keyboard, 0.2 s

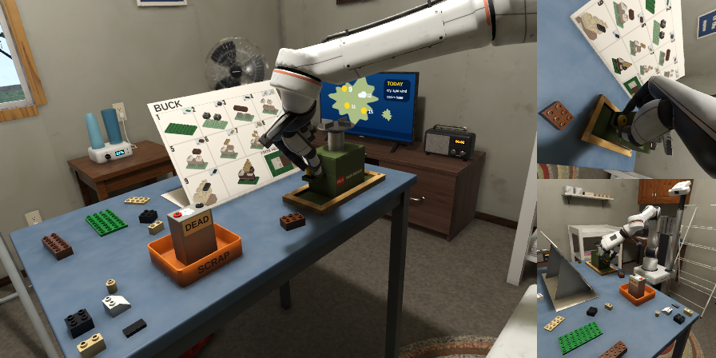R 71 299 797, 44 86 27, -54 1 84, 14, tips 21 43 176, 22 91 178, 9 64 89, -15 60 80, -31 59 72. Base. Camera 398, -3 37 93, 100 9 0

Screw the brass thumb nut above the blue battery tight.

> d1 r1 s1 q17 z2 thumb 0 -2 0 middle 0 -2 9 ring 0 -2 5 little -1 0 4
